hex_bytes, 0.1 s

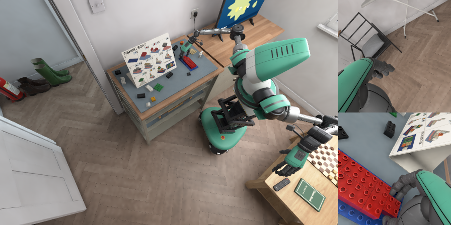R 190 1017 1136, -1 100 1, -82 0 -57, 37, tips 15 20 124, 25 72 125, 5 72 125, -10 42 57, -22 40 52. L 605 789 140, 0 100 -1, 58 0 82, 96, tips 15 12 123, 21 -106 124, 4 -106 125, -13 -107 122, -28 -104 102. Base. Camera 1054, 4 88 46, 100 -4 0

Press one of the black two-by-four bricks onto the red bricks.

8008008008008008009B28008008007F280D8008008008008018057F2800800800800800800800800800000800800800800800800800800800800800800800800800800800800
